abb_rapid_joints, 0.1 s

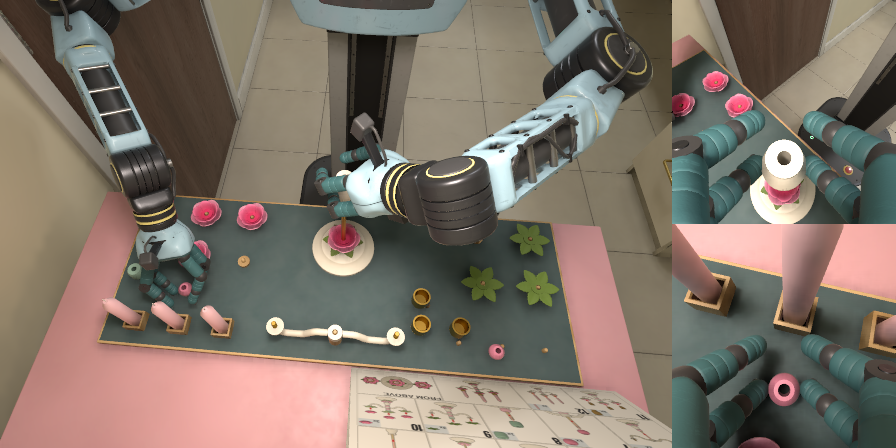R joints 63 64 -84 98 -121 42 -60, 577 -294 37, 54 14 -83, 26 -97 0, 23, tips 19 -19 131, 19 19 131, -19 20 131, -19 -20 131. L joints 79 16 -72 66 124 -95 8, 450 -32 229, -54 -54 -64, -71 70 0, 25, tips 19 21 131, 19 -21 131, -19 -21 131, -19 21 131. Torso joints 687. Base. Camera 783 -6 696, -48 -5 -87, -9 100 -1
T_ROB_R: MoveAbsJ [63.2,64.0,-83.9,97.8,-121.4,42.5,-60.3], vmax, fine, tool0;
T_ROB_R: g_MoveTo 22.5;
T_ROB_R: Set_thumb [18.6,-19.3,131.0];
T_ROB_R: Set_index [18.6,19.4,130.9];
T_ROB_R: Set_middle [-18.6,19.7,131.0];
T_ROB_R: Set_ring [-18.6,-19.6,131.0];
T_ROB_L: MoveAbsJ [78.9,16.4,-71.6,65.6,123.9,-94.7,7.8], vmax, fine, tool0;
T_ROB_L: g_MoveTo 25.3;
T_ROB_L: Set_thumb [18.6,20.7,130.7];
T_ROB_L: Set_index [18.6,-20.8,131.4];
T_ROB_L: Set_middle [-18.6,-21.1,131.3];
T_ROB_L: Set_ring [-18.6,21.3,131.4];
Set_torso [686.9];
Set_base [0.0,0.0,0.0];

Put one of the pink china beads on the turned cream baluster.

T_ROB_R: g_MoveTo 14.1;
T_ROB_R: Set_thumb [18.6,-16.0,130.0];
T_ROB_R: Set_index [18.6,14.0,129.0];
T_ROB_R: Set_middle [-18.6,14.1,129.0];
T_ROB_R: Set_ring [-18.6,-13.9,129.0];
T_ROB_L: g_MoveTo 25.2;
T_ROB_L: Set_thumb [18.6,21.1,130.8];
T_ROB_L: Set_index [18.6,-20.8,131.5];
T_ROB_L: Set_middle [-18.6,-6.0,126.7];
T_ROB_L: Set_ring [-18.6,6.4,126.9];
Set_base [-0.1,0.1,0.0];
